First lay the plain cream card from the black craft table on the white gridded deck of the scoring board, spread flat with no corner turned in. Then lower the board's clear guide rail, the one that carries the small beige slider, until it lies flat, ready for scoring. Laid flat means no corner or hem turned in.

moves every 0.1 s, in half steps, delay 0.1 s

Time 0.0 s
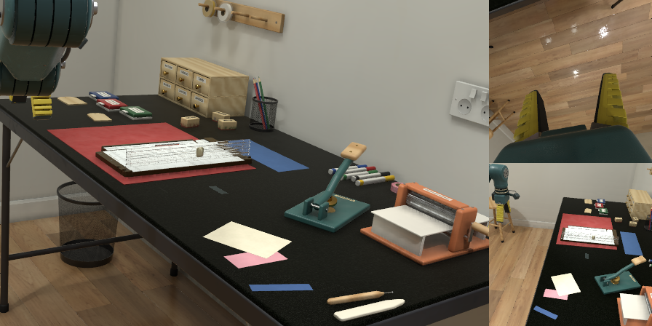C517 R414581549500600500559500419092e431546479

hold
R510504502500498500500
R528510503500496500500
R553520508500492500500
R576528511501488502496
R597536513501486502500
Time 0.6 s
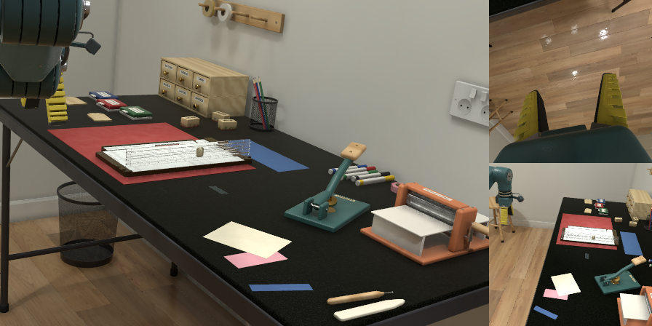C517 R422584550500600500562500422090e432546479

R608540514502484499500
R614542517502484499500
R616542518502484499496
R616542518502484499500
R615542518504482498500
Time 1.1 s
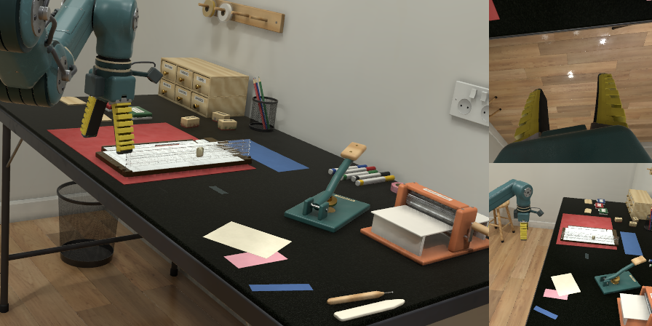C517 R451595554497600500573502431084e433549482

R615542518503482497500
R614542517501484497497
R607544515502486499500
R598546515502486499500
R586550513501488497500
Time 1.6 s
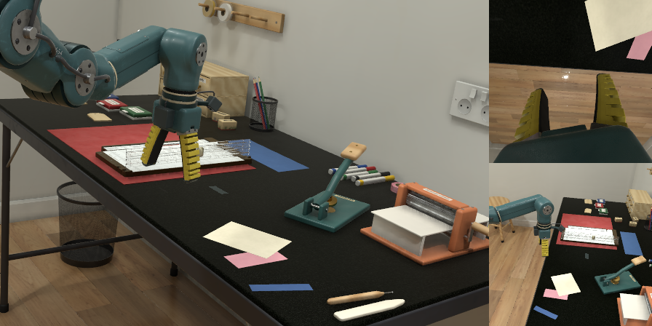C517 R480606558496600501582504443082e439551494

R577554513503492497500
R566556511503494497500
R556556509501496497500
R548554510501496497500
R542554506
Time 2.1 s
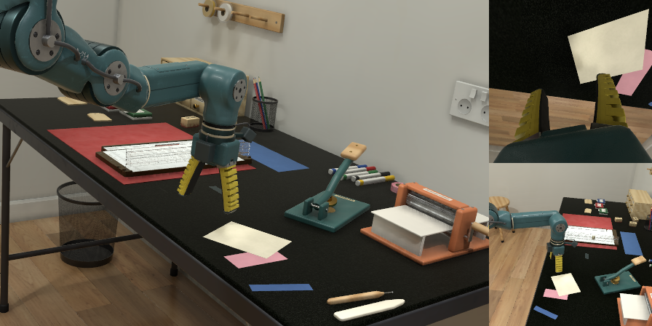C517 R499621561496600501586504449082e449552505

R533550506
R524542505
R515528504
hold
hold
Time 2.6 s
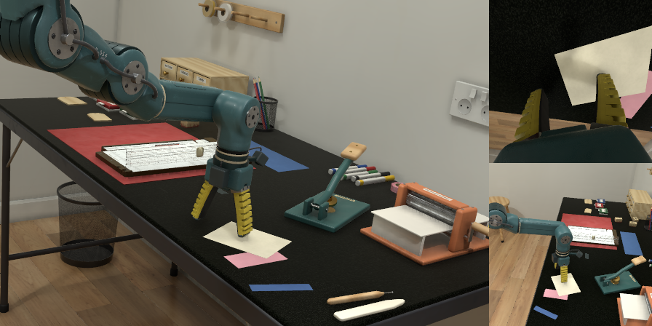C517 R505632562497600502586504449082e456552511

hold
hold
R497494493
R496490485
R494494476
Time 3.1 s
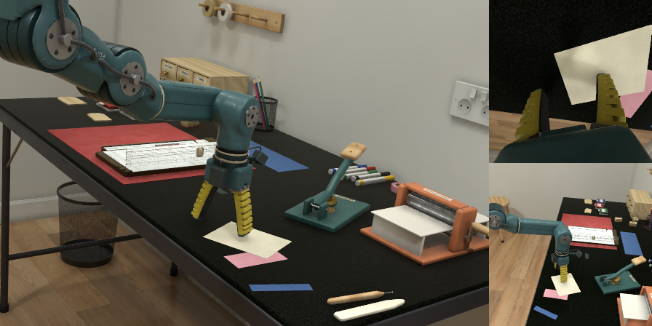C517 R505631561497600502586503449082e455552510

R495500478500498500500
R494502487
hold
hold
R500500500
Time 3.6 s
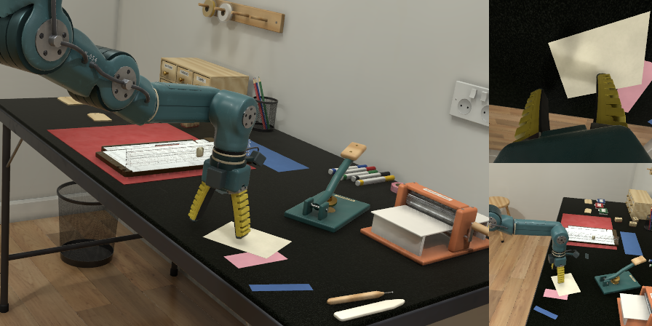C517 R504630557497600502587503450082e453553506

hold
R500506500
R500514500
R498516501
R498510501
R490506498500492500500
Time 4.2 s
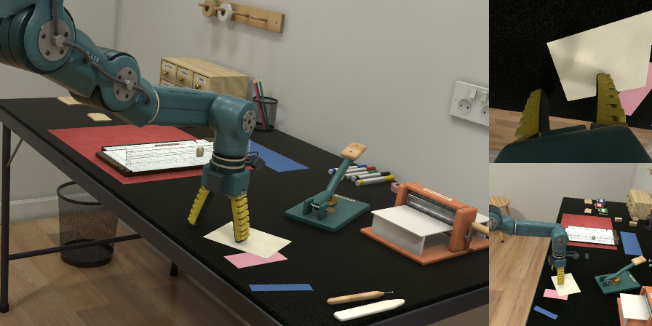C517 R504633557497600502587503450082e453554507

R480502493500480500500
R464502487500466500497
R454502485501456502500
R451502482499450503500
R451502482499448503500
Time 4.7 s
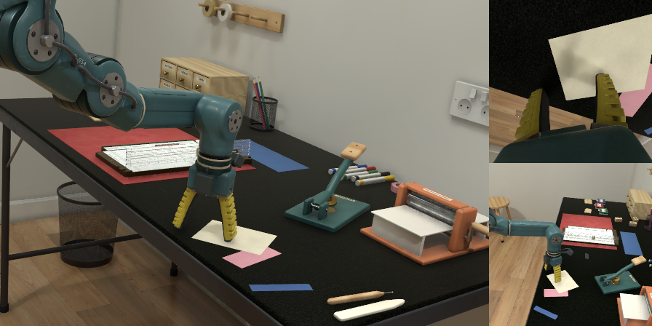C517 R496633555497600501597503475080e449556502

R450502480500446500500
R453502481500446500500
R455502480499446503500
R457502481499446503500
R460502482499448503500
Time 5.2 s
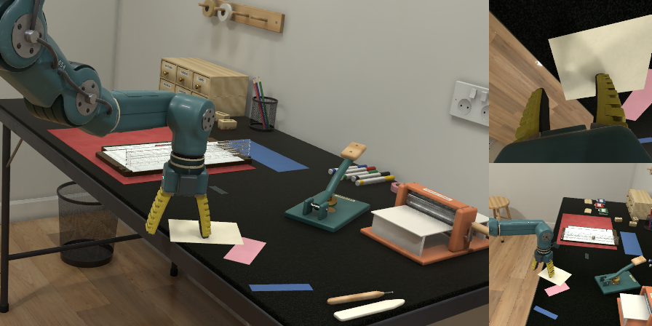C517 R484633550497600499597503524080e441558494

R465502485501450502500
R473502488501458502500
R480502489499470498500
R489498496506484489500
R496492500517496478500
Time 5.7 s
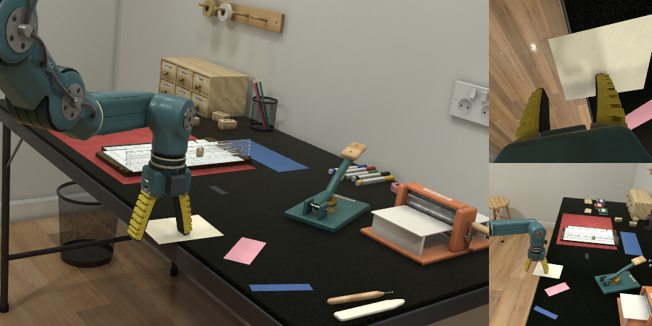C517 R477633547499600499582501558079e437558487

R500490500525500467500
R500492504530500459495
R497498508531500456500
R495502513533500455487
R496504517535500455500
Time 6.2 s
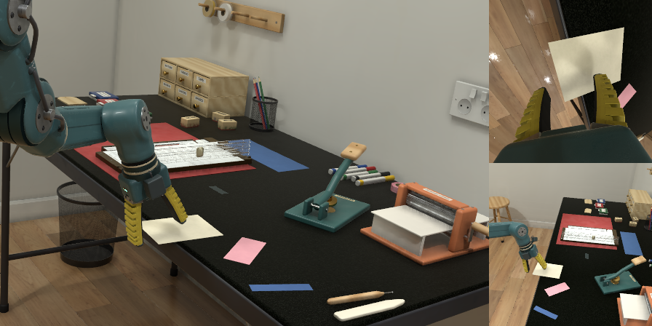C517 R476631548532592522575461554073e431560470

R494504518535500455489
R494504518535500455500
R495504519533500455495
R497504514529498461500
R500504511524498470500
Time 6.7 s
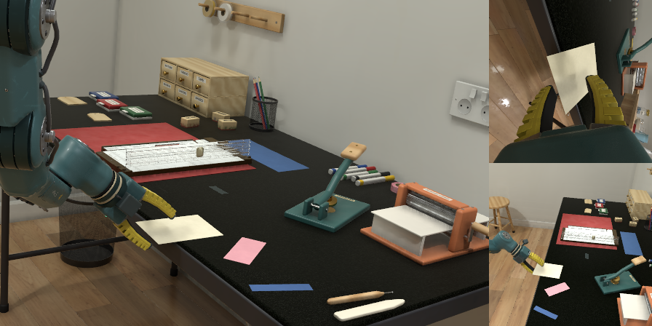C517 R475632552565562545550421536055e433565460

R502504504514498483500
hold
hold
hold
R502490504502508499480
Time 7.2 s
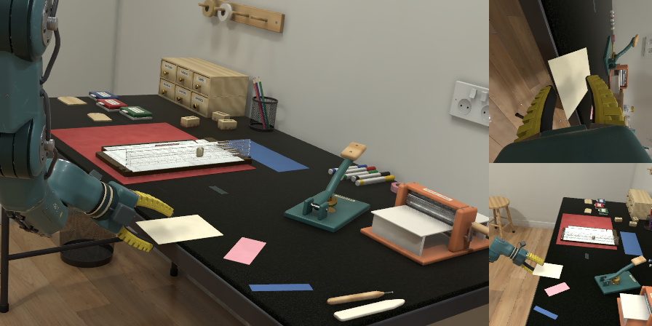C517 R475633553570550551541414529055e433568460

R501482506500512500460
R501482506500510500460
R501490502500504500460
R500494500500500500471
R500496500500500500500
